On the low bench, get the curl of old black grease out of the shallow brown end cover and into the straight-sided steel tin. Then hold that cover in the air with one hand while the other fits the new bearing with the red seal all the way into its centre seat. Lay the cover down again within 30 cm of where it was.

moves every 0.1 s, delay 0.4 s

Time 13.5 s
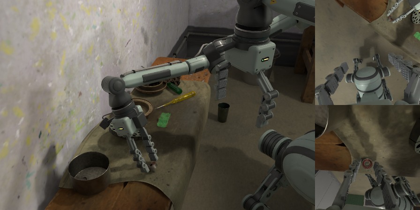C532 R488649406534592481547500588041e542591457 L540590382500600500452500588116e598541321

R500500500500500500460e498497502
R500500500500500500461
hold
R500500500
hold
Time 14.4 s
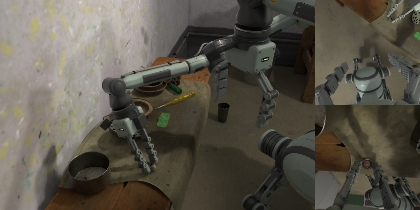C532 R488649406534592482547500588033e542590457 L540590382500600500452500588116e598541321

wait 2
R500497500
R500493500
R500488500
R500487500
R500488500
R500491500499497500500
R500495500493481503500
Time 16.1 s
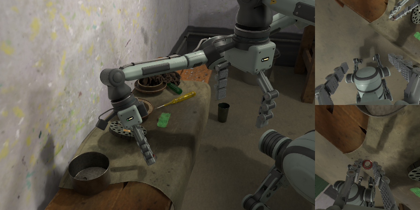C532 R488642406535592482466530589033e541587460 L540590382500600500452500588116e598541321

hold
hold
hold
hold
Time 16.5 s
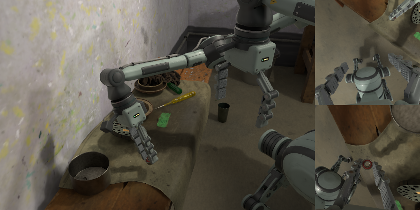C532 R488642406535592482446536576033e541587460 L540590382500600500452500588116e598541321

hold
hold
hold
R500500499500500501500
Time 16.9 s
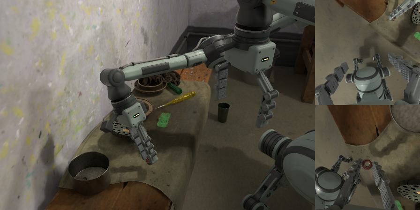C532 R488642406535592482446536576033e541587460 L540590382500600500452500588116e599541321

R501499493499500504500
R501498487499499508500
R501498481500500512500
R501497475500500515500
R503497473500500515500e505509505
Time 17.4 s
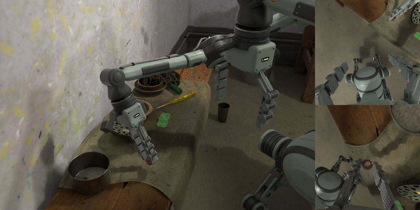C532 R488642406533592482445535576033e541588461 L540590382500600500452500588116e599541321

R503497472500500515500
R502502471499500516500
R502507469499500516500
R502513470500500515500
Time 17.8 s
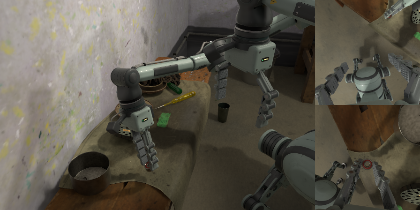C532 R489641396515597482439523576033e544593463 L540590382500600500452500588116e598541321

R501515473500500513500
R501515484499500508500
R501515494499500503500
R500511499
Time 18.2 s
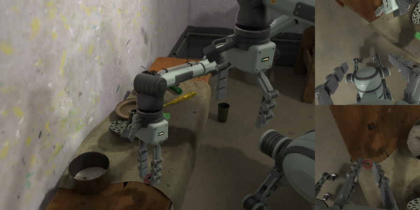C532 R490643383491598482435508576033e546598461 L540590382500600500452500588116e598541321

R500506500500500500510
hold
hold
hold
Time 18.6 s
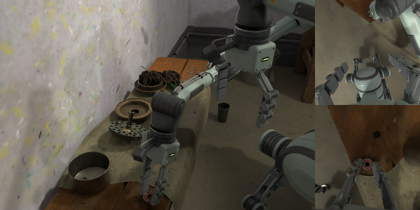C532 R490650377481596481435502576033e549600459 L540590382500600500452500588116e599541321

hold
hold
hold
hold
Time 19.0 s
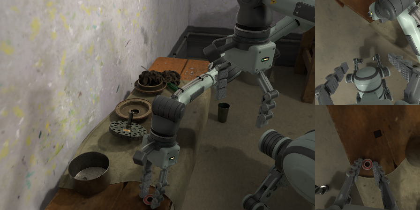C532 R490651377481596481435502576041e549601459 L540590382500600500452500588116e599541321

R501494501
R502487503
R503478508
R506474514501499501500
R508475527502499502500
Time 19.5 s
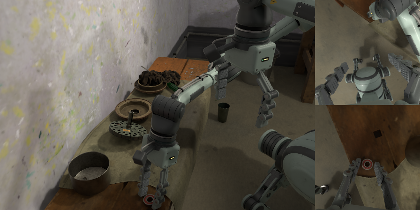C532 R490650377481596481435502576044e549601459 L540590382500600500452500588116e598541321

R509480539503499502500
R509484545505498504500
R509487547507497506473
R508491546509497508500
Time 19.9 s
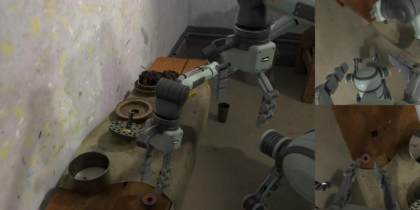C532 R493639384479596482434499575044e548599467 L540590382500600500452500588116e598541321

R508493544511496511500 L499501500500500500460
R508494543512495512500e505489537 L494506499500502501460
R507495543513495512500 L487512498499505503460
R507497543513495513500 L478521497499508505500
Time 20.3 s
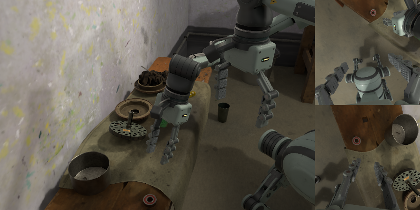C532 R497632407467594492432483571044e549598485 L540590382500600500452500588116e599541321

R508499542513495513500 L469528496499511506500
R508501543513495512500 L465532495498513507460
R507502543512495512500 L464534494498513508460
R507502542512495513500 L464534495498513508460
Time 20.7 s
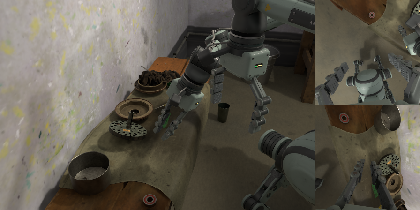C532 R500630423451587504433459562017e553593501 L534595381496600499459499591113e597544322

R508503542513495513500 L464534495498513508468e493514512
R508503542513495513500 L463533495499513508500
R507502542512495513500 L464533494499513508500
R507503541512495512500 L466534495498511508500
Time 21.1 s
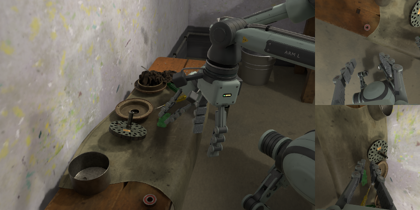C532 R504631442434574515439436546017e559586517 L519610379487599498478499598059e594552327

R505506538512496512500 L469534497498509506500
R500514528512496512500 L474534498499506504500
R495521517511496512500 L480532499500503503500
R494521508508497509500 L486525500
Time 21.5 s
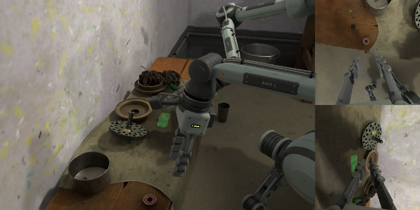C532 R507632463418553521452416525017e567577530 L501627376475597500499500600042e591559334

R496516503506498506500 L491516500
R497508501 L495507500
R499503500
hold
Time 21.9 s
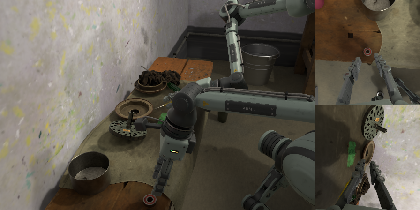C532 R506640470410537523465407511017e570579532 L494639376473596501503500600042e589567344

hold
R494504502 L499504500
R487508503 L497509500
R480511504 L496514501e498503512
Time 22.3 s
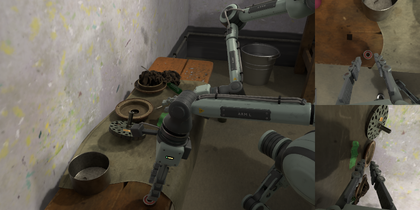C532 R505642470409534523467406508017e570581531 L493641376473596501503500600042e588568346

R478511505 L496516502
R480509505 L496515501
R485507504 L497513501
R490504502 L497507500
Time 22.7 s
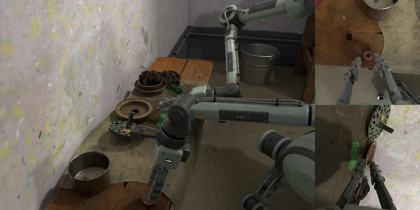C532 R500645471409534523467406508017e570582530 L492644376473596501503500600042e588569349

R494502501 L498505500
R497501501
hold
hold
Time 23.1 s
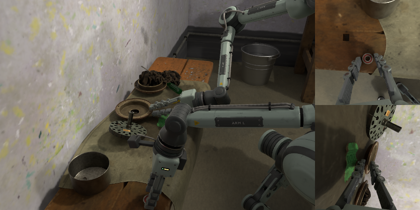C532 R493648473409534523467406508017e569583529 L490650377472596501503500600042e587572355

R500500500500499500483 L500500500500500500460
L500500500500500500460
R501500500500500500500 L500500500500500500460
hold
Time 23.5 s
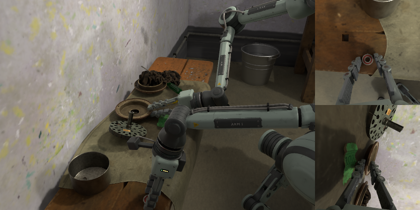C532 R492648473409534523467406508017e569583529 L490650377472596501503500600042e587572356

R500500500
L500500500500500500465
hold
hold
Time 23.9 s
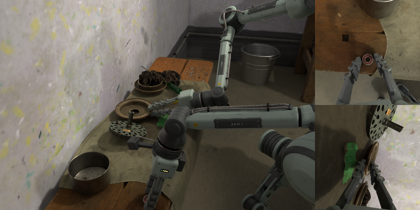C532 R492648473409534523467406508006e569583529 L490650376472596501503500600035e587572356

hold
hold
hold
hold
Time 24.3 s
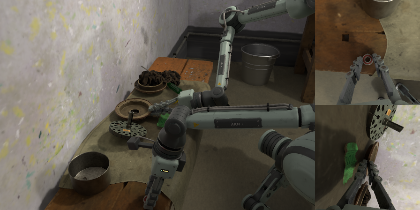C532 R492648473409534523467406508006e569583529 L490650376472596501503500600033e587572356

R498495500 L500498500
R496491501 L500495500
R493486502 L500491500
R492481502 L500489500
R495475500 L500487500
R500473500 L500486500
R503474500 L500488500
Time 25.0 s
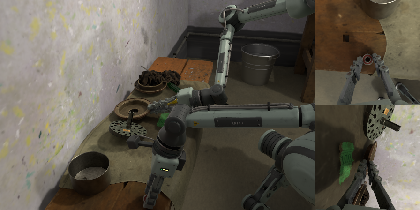C532 R490645474409535523466406508006e569580530 L490648377472596501503500600033e587571354

R503480499 L500491500
R502488499 L500495500
hold
hold
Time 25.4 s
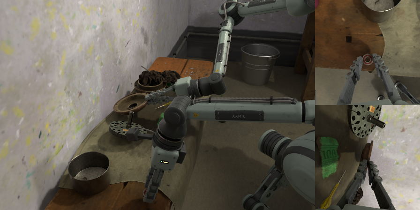C532 R490633474409535522466406508006e569574533 L490642377472596501503500600033e587569352

hold
R505492496500499502500 L501490502500500501500
R512483492500498502500 L502479505500500502500
R520472488500497502500 L504465508500500503500e502481481
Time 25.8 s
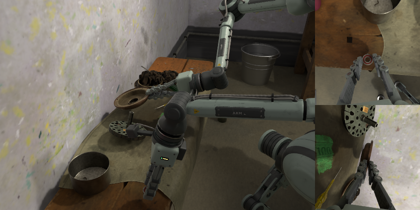C532 R490631474409535523466406508006e569572533 L490642377472596501503500600033e587568351

R526466482500495503500 L505456512501500503500e503475480
R528468474500492504500 L507452516501500504500
R527477468499489505500 L509456521500500504500
R526488462499486506500e498507497 L512464529500500504500
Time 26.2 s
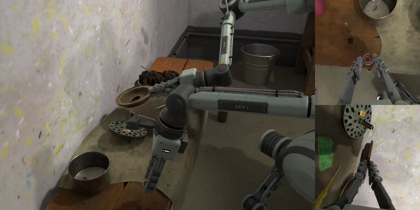C532 R495624471408534520467406508006e569569534 L491633379469595501503500600033e588564346

R525495457499483507500 L515473535500500504500
R518499456499482507500 L513483530500500503500
R512503458499483507500 L509489521500500502500
R506506459499483507500 L504495511
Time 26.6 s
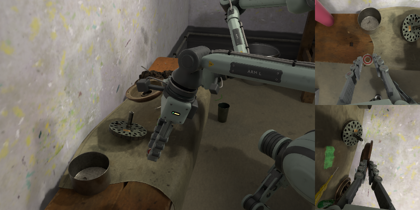C532 R508614457404528504472404504006e569569535 L495613388463593501503500600033e588554340

R503509460499482506500
R501509460498482506500 L500500500
R501509460498482507500
R500509461499483507500
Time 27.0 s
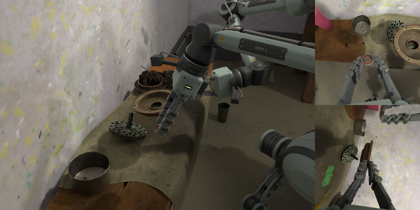C532 R514615437404517477483402499006e569577532 L499608398460591501503500600033e588551341

R500508463499484506500e493510489
R499505470499487505500
R499503480499491503500
R499502491
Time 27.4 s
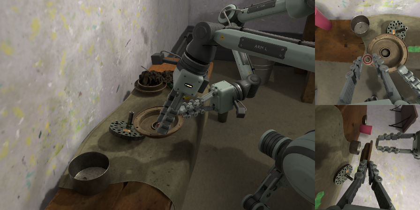C532 R514619420413507452493400498006e568583528 L499608398460592501503500600033e588551341

R499500498500499501500
R499499500500500501500
hold
hold
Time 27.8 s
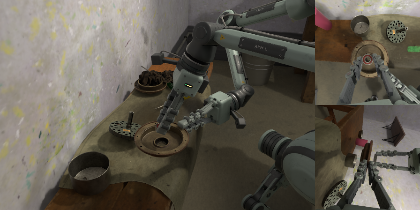C532 R514621410420503440498400499006e566585525 L499608398460592501503500600033e588551341

hold
L499509500501500500500
L498518499
L498520499e500508501
L500516501e501505500
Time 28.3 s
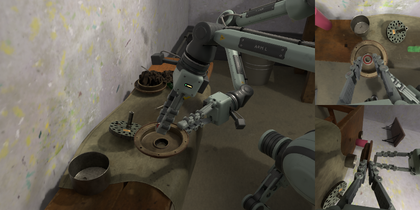C532 R514621410420503440498400498006e566585525 L499608398460592501503500600033e588551341

L501511501
L501507500
L500503500
L500502500
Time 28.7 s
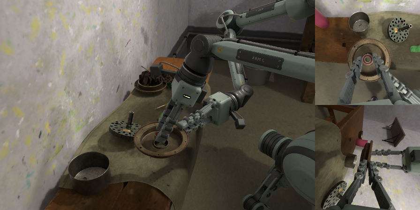C532 R514621410420503440498400498006e566585525 L499617398460592502503499600033e588555342

L501502500
hold
L501501500
L502501500500500499500
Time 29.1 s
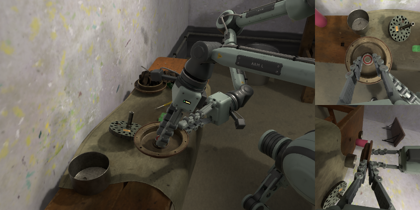C532 R514621410420503440498400498006e566585525 L499618398460592502503499600033e588556342

L501501500500500497500
L500500500500500495500
L499500500500500493500
L498500500500500493500
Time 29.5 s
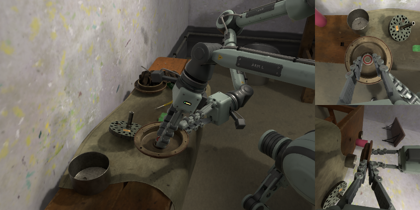C532 R514621410421503439498400498006e566585525 L499619398461592502503499600033e588556342

L498500500500500495500
L499500500500501496500
hold
hold
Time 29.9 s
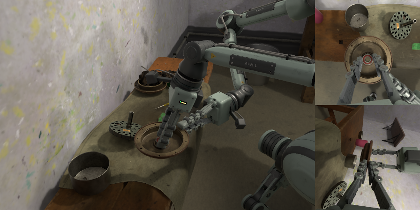C532 R514621410420503439498400498006e566585525 L499619398469595502503499600033e586556347

L500500500
hold
L500500500499500500510
L500500500499500500509
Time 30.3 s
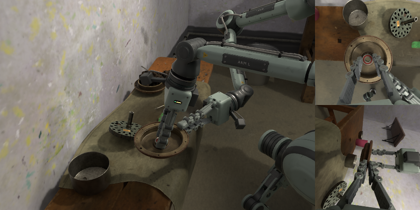C532 R514621410420503440498400498006e566585525 L498619398473596502504499600033e586556349

hold
hold
hold
hold
L500499500
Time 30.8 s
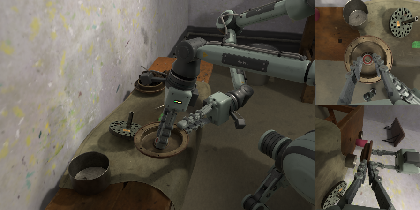C532 R514621410420503440498400498006e566585525 L498619398473596502504499600033e585556350

L498495500501500500500
L495492501501500500482
hold
hold
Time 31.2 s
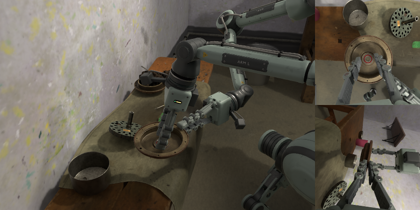C532 R514621410420503440498400498006e566585525 L498619398473596502504499600042e585556350

hold
hold
L500503500
L500507500
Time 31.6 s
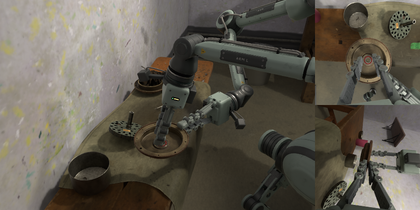C532 R514621410420503440498400498006e566585525 L497617398473596502504499600024e585556351

L500507500
L500504500
L500502500
R500499500499500501500 L500500500
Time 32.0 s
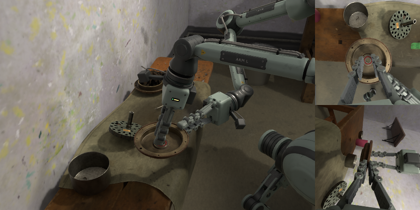C532 R514621410420503440498400498006e566585525 L497619398473596502503498600024e585556351

L500495500
L500489500
L500482499
L500478499
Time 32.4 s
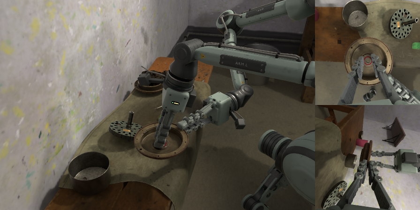C532 R514621410420503440498400498006e566585525 L497620398473596502504499600024e585557351

L500479500e499487500
L500483500e499487500
L500491500
hold
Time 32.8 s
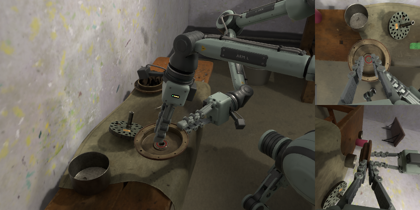C532 R514621410420502440498400498006e566585525 L497612398473596502503499600024e585554350

L500498500
hold
R500499501 L501500500500500500534
R501497507499503499500 L504496499
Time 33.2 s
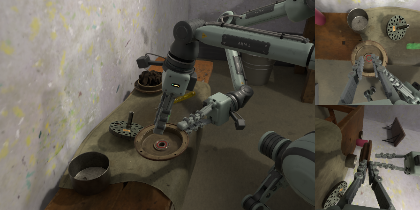C532 R514621410420502440498400498006e566586525 L497608398473596502504499600024e585550350

R502496514500507498500 L509492498
R503493524501510497500 L517487497
R503490533500514496500 L524485497
R502488537500516496500 L528486496
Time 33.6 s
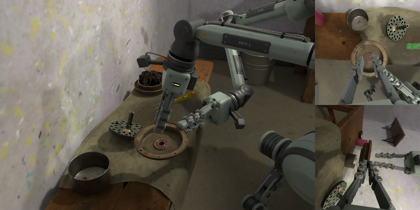C532 R514621412419503441497400499006e566585526 L498608398473596502504499600024e585550349

R501487538501516495500 L529490495
R501486538501516495500 L530492495
R500486538501517495500 L530493495e510493479
R496490539500517495500 L523495496
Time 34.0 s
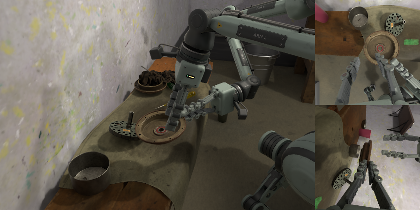C532 R515617425409511459489401498006e568580530 L507602397472596502504499600058e588547339

R491493540500516496500 L515497498
R484499542501517496500 L508498499
R478505543501517495500
R475510542501516495500
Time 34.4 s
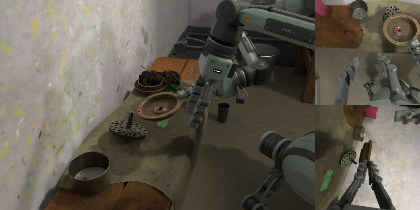C532 R515612444403522486478403501006e570574534 L520598394472596502504499600058e593545329

R474513539501514496500
R473521532501511497500
R473529525501508498500e496506495
R474534518500505499500
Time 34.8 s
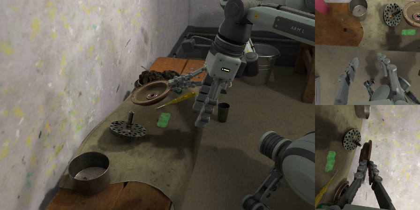C532 R505615463405531510470405506006e570567536 L521598394473596502503499600058e594544328

R477534514500503499500
R484532509501502499500
R491525504
R497517501
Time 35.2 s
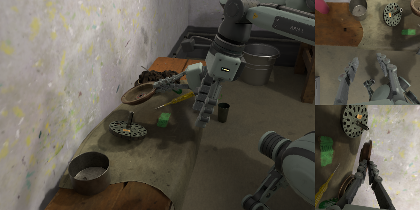C532 R494626473408533521468406509006e569569535 L521598394473596502503499600058e594544328

R499510500
R500507499
R501508499500500500510
R503510499500500500506
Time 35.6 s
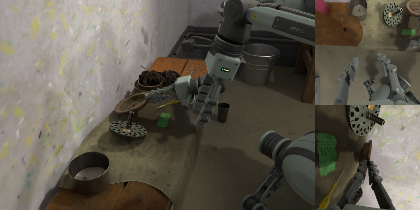C532 R489638476409535523467406509006e568575532 L521598394473596502504499600058e594544328

R505512499500500500509
R506512498
R505510498500500500509
R505510499
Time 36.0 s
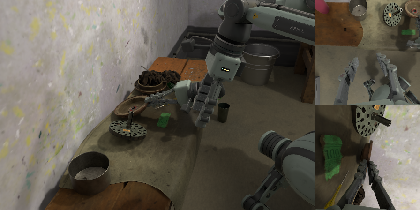C532 R489641475409534523467406509006e568577531 L521598394473596502503499600058e594544328

R504510500
R502506500
R501502499
hold
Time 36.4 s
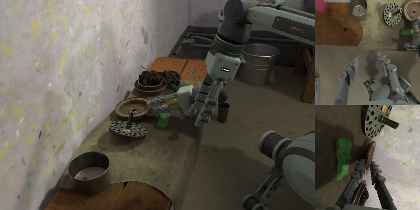C532 R492646475409534523467406509018e569580530 L521598394473596502503499600058e594544328

R500500500
R501500500
R504498499
R509496498
